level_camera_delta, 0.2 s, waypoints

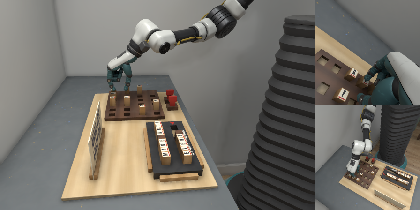R -132 306 750, 0 100 0, -99 0 -12, 16, tips 15 25 125, 15 68 126, 7 43 74, -10 40 66, -22 40 59. Base. Camera 387, 1 45 89, 100 -3 0

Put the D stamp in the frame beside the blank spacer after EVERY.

R475502530499502503499t500500500i500500500m500499499r500500500l500500500 B500500501
